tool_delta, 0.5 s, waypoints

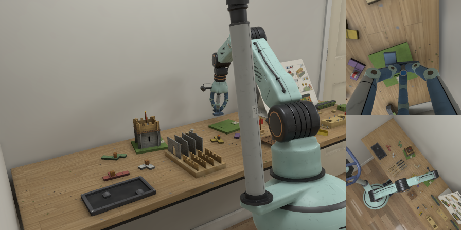R 208 500 1594, -5 100 8, 22 -7 97, 11, tips 0 -14 147, 12 6 147, -11 6 148. Base. Camera 607, -2 31 95, 100 5 0

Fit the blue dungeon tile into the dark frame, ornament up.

R500500500500500500489t500504498i487496494m513496493 B489568500
